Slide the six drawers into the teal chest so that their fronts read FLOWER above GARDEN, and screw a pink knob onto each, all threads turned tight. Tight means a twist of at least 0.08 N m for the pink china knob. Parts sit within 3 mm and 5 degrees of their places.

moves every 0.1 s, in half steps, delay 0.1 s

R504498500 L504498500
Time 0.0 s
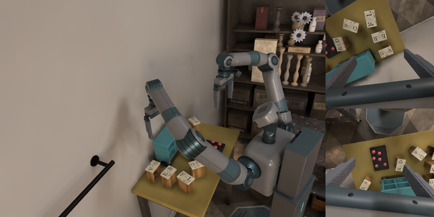C532 R570696564500600500428500431128e643654598 L475699509500600500428500431128e512663439

R504496500 L504496500
R504492500e497494501 L504490500e498492504
R503484499e497484501 L503482499e498484504
R503474499e497474501 L502472501e498474504
R504464500e497464501 L504462500e497464503
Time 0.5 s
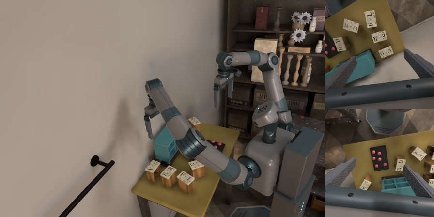C532 R570695563500600500428500431128e643652598 L475698509500600500428500431128e512661439

R504454500e498456504 L504452500e497454503
R504444502e497448501 L504444500e498446504
R504436502e496444500 L504436500e500442506
R504430502e496444498 L504430502e501440509
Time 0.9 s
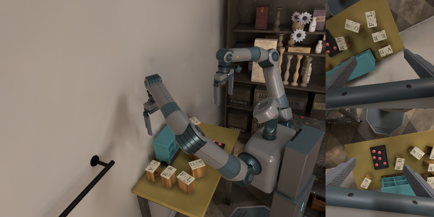C532 R570687564500600500428500431128e643644598 L475690509500600500428500431128e512653439

R504432500e496444498 L504430502e501442509
R503438499e496446500 L502436501e500444506
R503442499e497446501 L503440499e498444504
R503442499e497446501 L503442499e498444504
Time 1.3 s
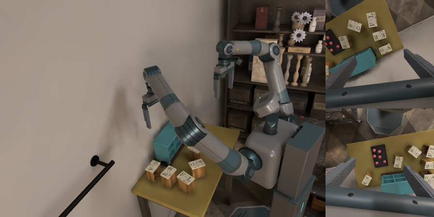C532 R570677564500600500428500431128e643635597 L475680510500600500428500431128e512643440

R504444500e499446502 L504444500e497444501
R504444500e499446502 L504444500e499444502
R504442500e497446501 L504442500e498444504
R504442500e497446501 L504442500e498444504
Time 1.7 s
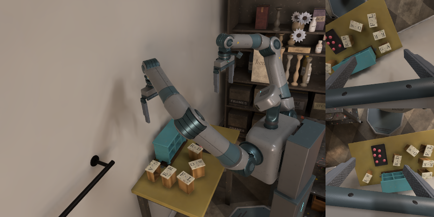C532 R570668563500600500428500431128e643626597 L475671509500600500428500431128e512634440

R504444500e497446501 L504442500e497446503
R504446502e498446504 L504444500e497446503
R504444502e497446501 L504442500e497444503
R504444502e497446503 L504442500e498444504
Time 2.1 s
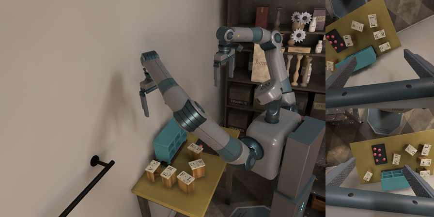C532 R570659563500600500428500431128e643617597 L475662509500600500428500431128e512626440

R504444500e497446501 L504444502e498444504
R504442500e497446501 L504442502e498444506
R504442500e497446501 L504442500e498444504
R504444500e497446501 L503442499e497444503
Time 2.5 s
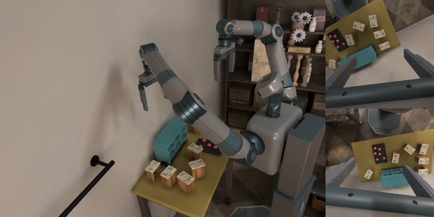C532 R570650564500600500428500431128e643608597 L475653510500600500428500431128e512617440

R504444500e497446501 L503442499e498444504
R504444500e497446501 L504444500e497446503
R504442500e497446501 L504442500e498446504
R504444500e497446503 L504444500e497446503
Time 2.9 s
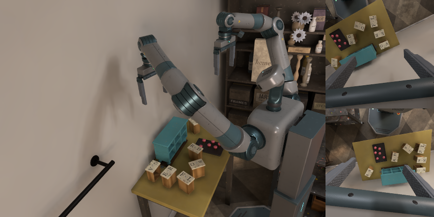C532 R570641564500600500428500431128e643599597 L475644509500600500428500431128e512608440

R504442500e497446501 L504440500e498444504
R504442500e497446501 L504442500e498444504
R503444499e497446501 L504442500e498444504
R504444500e497446501 L504442500e498444504
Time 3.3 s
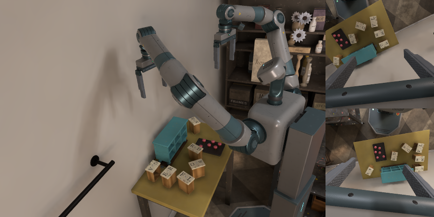C532 R570631564500600500428500431128e643590597 L475634509500600500428500431128e512599440

R504444500e497446503 L504442500e498444504
R504444500e497446503 L504442500e498444506
R504444502e497446503 L504444502e497444503
R504444502e497444501 L504442502e497444503
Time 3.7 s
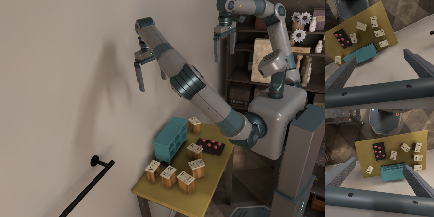C532 R570622563500600500428500431128e643581597 L475625509500600500428500431128e512590440

R504446500e499444502 L504444500e497444503
R504450500e498446504 L504450500e496446500
R504458500e500452506 L504458500e496452498
R504468500e498464504 L504468500e496464500
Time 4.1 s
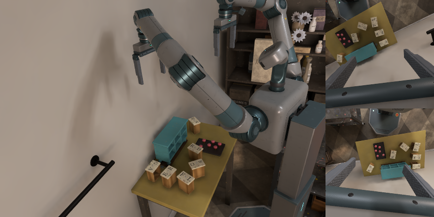C532 R570615564500600500428500431128e643572598 L475618509500600500428500431128e512581439

R504480500e498478504 L504478500e497478503
hold
hold
hold
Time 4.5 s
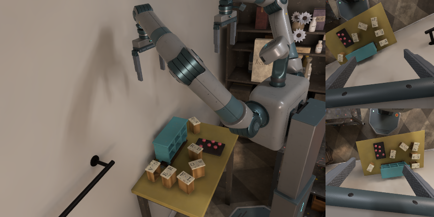C532 R570612564500600500428500431128e643570598 L475615509500600500428500431128e512578439

hold
B497499507
B489496522
B481493540
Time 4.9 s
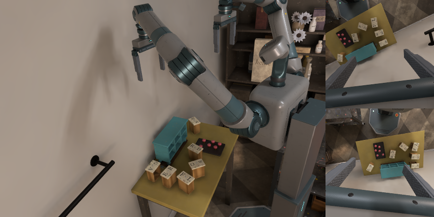C532 R569612562501600500430500429128e642569597 L475615506501600499430500429128e515578435

B474491554
B471490562
B470489564
B473490559
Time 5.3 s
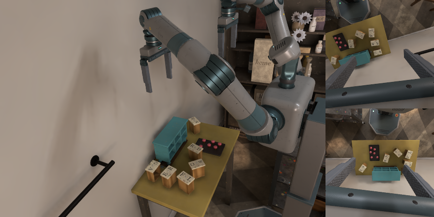C532 R571611543500600501443501418128e636569593 L489614471500600500443500418128e539578411

B478492548
B486495532
B494497514
hold
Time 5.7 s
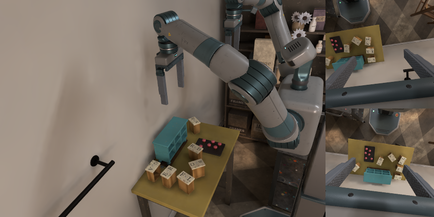C532 R573612536500600500452500413128e631570591 L498614456500600500452500412128e553578400

hold
hold
hold
hold
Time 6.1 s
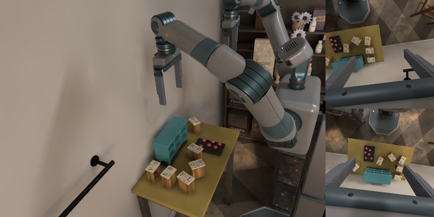C532 R571612536501600500452500413128e632569591 L496615456500600500452500413128e553578400

hold
hold
hold
hold
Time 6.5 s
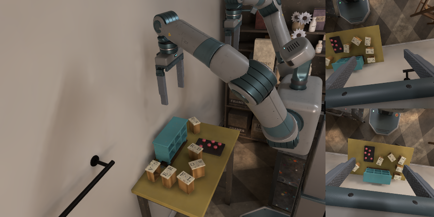C532 R572612536500600500451500413128e632570591 L497614456500600500452500413128e553578400

hold
hold
hold
hold
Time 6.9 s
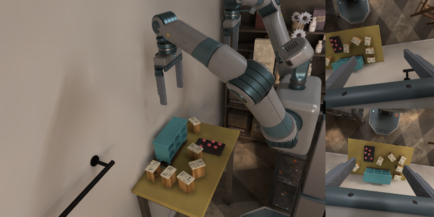C532 R572612536500600500451500413128e632569591 L497615456500600500452500413128e553578400

R499512497500498500484
R488530493501496498500
R474564483503488497500
R465594475506478491500e435520491
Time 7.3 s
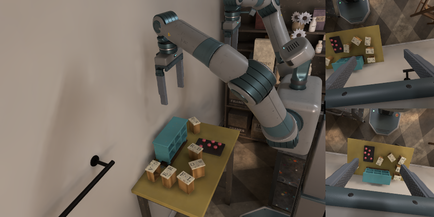C532 R569618534501600501455502411112e629570591 L497614456500600500452500413128e553578400

R461624469511464485500e409530480
R462642467515452480500e387540471
R463652470519440475500e369554462
R464658472518434471500e360566456
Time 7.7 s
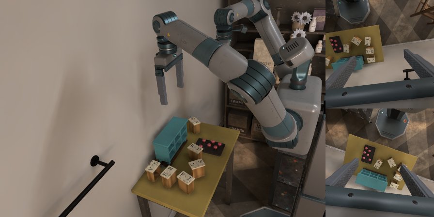C532 R563637530510599509476512404112e613576587 L497614456500600500452500413128e553578400

R462658476517434470500e358578451
R462658478515434469500e361588448
R459656479509438471500e370596449
R457656478507440473500e377604447
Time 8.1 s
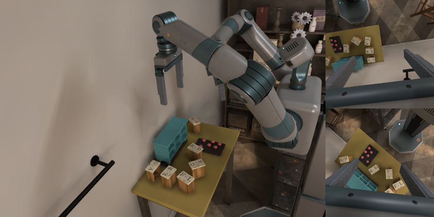C532 R555666526522594525519521404112e591589579 L497615456500600500452500413128e553578400

R453656477504446476500e387610449
R449658477500450478500e397616451
R446656474496456483500e407620458
R442656472493460486500e418620462
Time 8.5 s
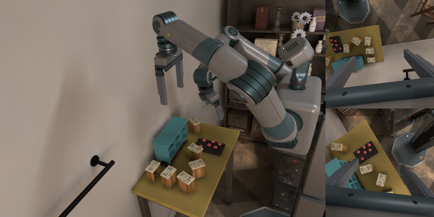C532 R547688522526591532545518412112e573607571 L497615456500600500452500413128e553578400

R439654469487464490500e429620467
R436654467484468496500e438622472
R433654464480474501500e448620479
R430652459476478505500e456618482
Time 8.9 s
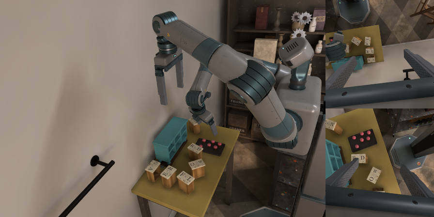C532 R536713517525592530561509421112e562626566 L497614456500600500452500413128e553578400

R426650455472482510500e463618489
R421648450470486516500e471612492
R417646444467492523500
R413640438465494529500
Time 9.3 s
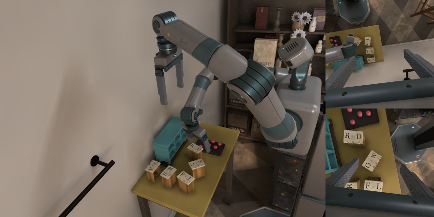C532 R522741508516598515568500426112e557644565 L497614456500600500452500413128e554578400

R411632431461498536500
R412618430461500538500
R425594435465500538500
R440568445472500532500
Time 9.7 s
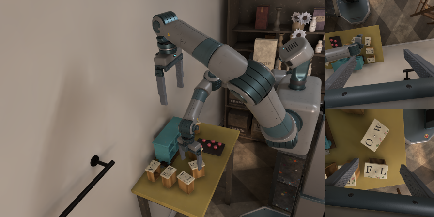C532 R510758498500600498569499427112e555660565 L497614456500600500452500413128e554578400

R461538464482498523500
R478518480
hold
hold
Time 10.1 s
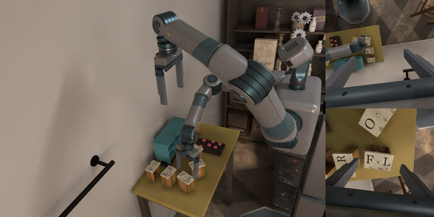C532 R504764493490599490570500428112e555665566 L497614456500600500452500413128e554578400

hold
R504498502499500502500
hold
hold
hold
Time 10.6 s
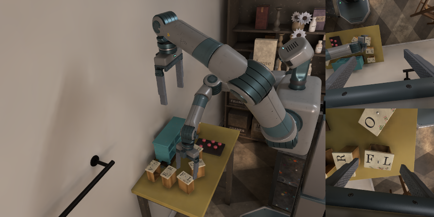C532 R504764493489599490570500428112e555665566 L497614456500600500452500413128e553578400

R499514502
R496532500
R494546500
R496546498
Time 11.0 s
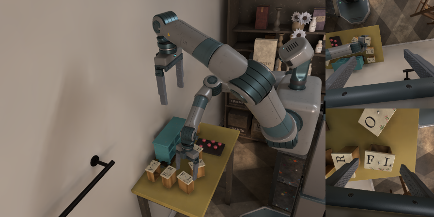C532 R503769493489599490570500428112e555668565 L497614456500600500452500413128e553578400

R498536499
R501524498
R503512499499500502500
R502502501499500502460
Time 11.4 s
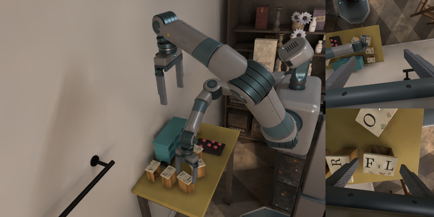C532 R503773493489599490570500428112e555672564 L497615456500600500452500413128e554578400

R502498501499500502460
R502498501500500500460
R503498499500500500460
R504496500500500500490
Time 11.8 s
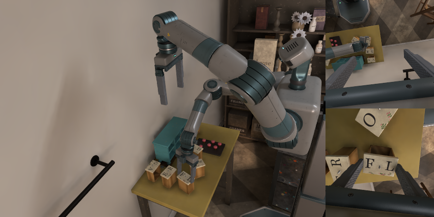C532 R503773493489599490570500428087e555672564 L497614456500600500452500413128e554578400

R504486502497504501490
R501470503493510501490
R494444504475522503500e509480558
R487426505454532507500e522486604
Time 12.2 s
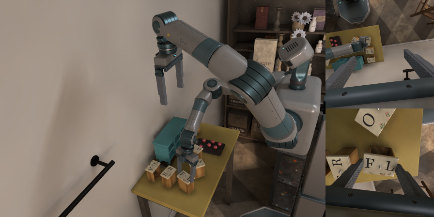C532 R503770493488598486566498425087e556670567 L497615456500600500452500413128e554578400

R481422510431540511500e541512648
R480428511416546511500
R485438511406548507500
R488446508402550501500
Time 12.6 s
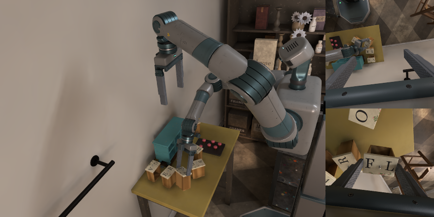C532 R499758494473581448545463419087e564674591 L497614456500600500452500413128e553578400

R494452509402548492500
R498458510401548483500
R501464513402546475500
R503468519405544468500
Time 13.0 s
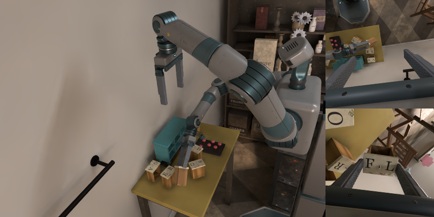C532 R498752495463552423524425438087e580698608 L497614456500600500452500413128e553578399

R506472522408544460500
R509476525409542452500
R514480525412542447500
R515484526414540441500
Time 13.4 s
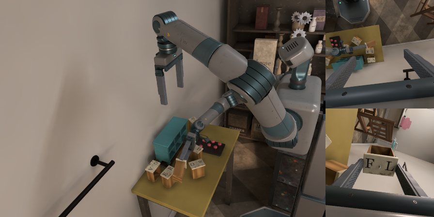C532 R499748499450518415488402487087e598725608 L497614456500600500452500413128e553578399

R518488525417540438500
R518492529421542435500
R520496530425546435500
R521500534427550436500
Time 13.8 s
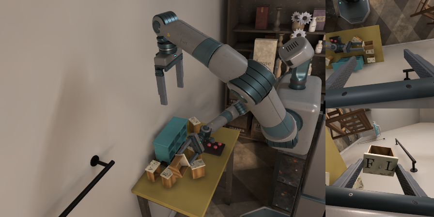C532 R501747503436503423460413529087e612738607 L497614456500600500452500413128e553578400

R522506537431554437500e551526508
R525510540434560440500e550534494
R527516546438568445500e555552471
R529522551442576451500
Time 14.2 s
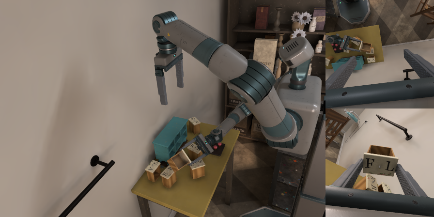C532 R505748510413504451455453576087e620742607 L497615456500600500452500413128e553578400

R529526557448586459500
R530528564453592466500
R530532575460600475500
R530534586468602483500
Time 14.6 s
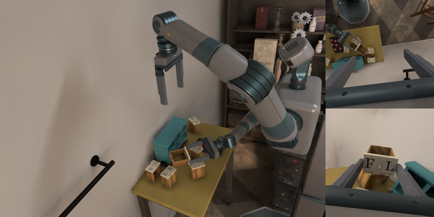C532 R509753520401515496493482598087e631758588 L497614456500600500452500413128e553578400

R521536591474602494500
R512534591479594504500
R499526577483574510500
R488516562486550514500
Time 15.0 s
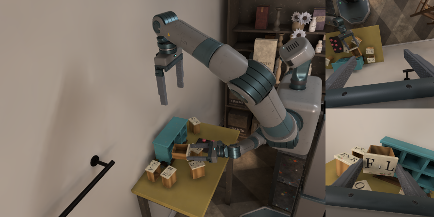C532 R510759533410516541540494591087e636767559 L497615456500600500452500413128e553578400

R482506540489528511500
R483500526493514508500
R490498513
hold
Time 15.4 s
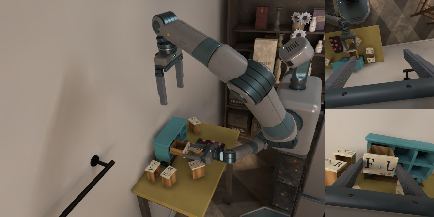C532 R508760537413515548548500588087e634767554 L497615456500600500452500413128e553578400

R500496500499500502500
hold
R502496501
hold
hold
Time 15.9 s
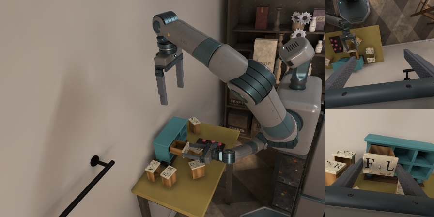C532 R507760537413515548548500588087e634767554 L497615456500600500452500413128e553578400

hold
R506496502
hold
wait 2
R501498503
